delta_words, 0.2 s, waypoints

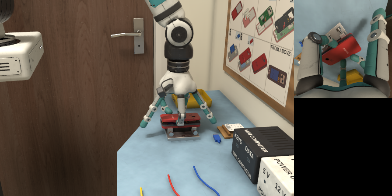R 82 359 781, 0 100 5, -10 -5 99, 45, tips 0 -35 135, 100 -33 140, 16 24 132, -16 24 132, -100 -33 140. Camera 400, 0 35 94, 100 1 0

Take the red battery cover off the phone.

R up 2 tipaway 0 close 14t500512494i501500500m497492496r503491494l499500500
